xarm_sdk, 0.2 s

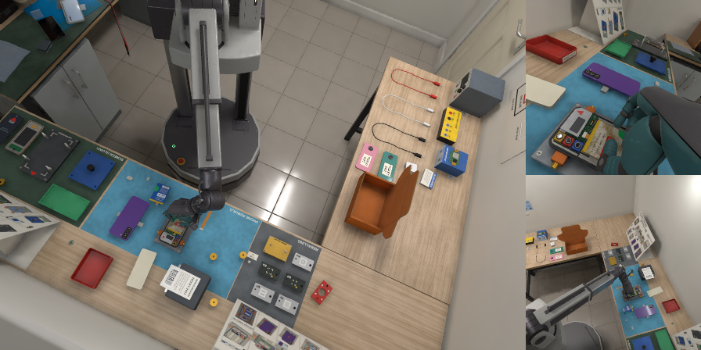R 721 -64 50, 32 -11 -94, -40 -92 -3, 6, tips 17 30 104, 18 66 105, 6 36 86, -9 32 78, -18 32 70. Base. Camera 1043 123 1272, -40 10 -91, 0 99 11
arm.set_servo_cartesian([721.5, -63.6, 50.0, -178.4, -19.7, -24.3])
arm.set_gripper_position(52)
arm.move_thumb(17.3, 30.4, 103.6)
arm.move_index(18.0, 66.0, 105.3)
arm.move_middle(6.2, 36.1, 86.3)
arm.move_ring(-8.8, 31.5, 78.4)
arm.move_little(-18.2, 31.9, 70.3)
base.move(0.0, 0.0, 0.0)

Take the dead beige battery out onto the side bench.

arm.set_servo_cartesian([721.8, -63.9, 45.3, -178.4, -19.8, -24.3])
arm.set_gripper_position(145)
arm.move_thumb(16.8, 21.7, 105.1)
arm.move_index(16.5, 73.7, 105.3)
arm.move_middle(6.7, 35.8, 86.2)
arm.move_ring(-8.6, 31.7, 78.1)
arm.move_little(-18.3, 32.3, 70.2)
base.move(0.1, -0.2, 0.0)
